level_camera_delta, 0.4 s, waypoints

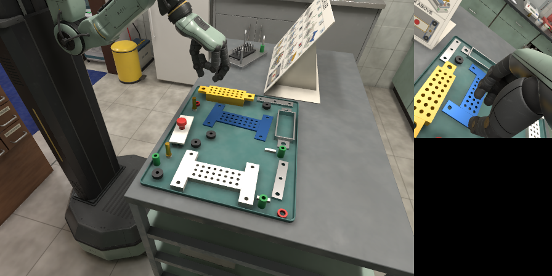R 9 354 667, 1 100 0, 94 -1 -34, 29, tips 20 32 149, 31 80 150, 8 80 150, -13 49 80. Camera 1370, 1 68 74, 100 -1 0

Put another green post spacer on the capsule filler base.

R457508422499497501500t500500500m500500500r500499499
